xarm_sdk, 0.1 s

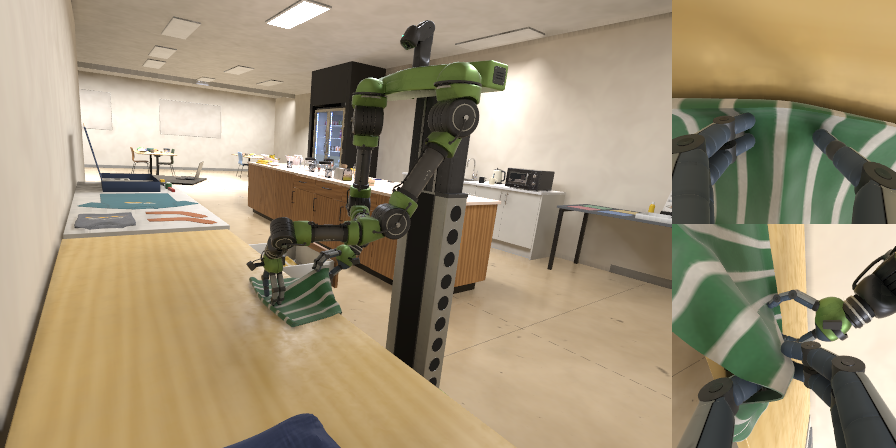R 413 9 888, 95 0 -31, 31 0 95, 0, tips 0 -5 141, 12 6 144, -12 7 144. L 581 9 818, 0 2 -100, -1 -100 -2, 57, tips 0 38 146, 12 -37 147, -12 -36 147. Base. Camera 1034 1042 1309, -54 -82 -21, -84 54 7
right.set_servo_cartesian([412.7, 8.9, 888.2, 107.9, -0.2, 89.8])
right.set_gripper_position(0)
right.move_thumb(0.0, -5.3, 141.5)
right.move_index(11.5, 5.8, 144.0)
right.move_middle(-11.5, 6.7, 144.3)
left.set_servo_cartesian([581.1, 9.4, 818.3, -178.8, 0.0, -0.3])
left.set_gripper_position(385)
left.move_thumb(0.0, 37.6, 145.5)
left.move_index(11.5, -36.6, 146.8)
left.move_middle(-11.5, -36.5, 146.8)
base.move(0.0, 0.0, 0.0)

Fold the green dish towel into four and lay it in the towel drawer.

right.set_gripper_position(4)
right.move_thumb(0.0, 12.5, 131.3)
right.move_index(11.5, -9.0, 136.9)
right.move_middle(-11.5, -9.0, 137.1)
left.set_servo_cartesian([581.0, 9.6, 815.0, -178.8, 0.0, -0.3])
left.set_gripper_position(389)
left.move_thumb(0.0, 37.6, 145.7)
left.move_index(11.5, -36.4, 146.9)
left.move_middle(-11.5, -36.2, 146.9)
base.move(-0.2, 0.0, 0.0)
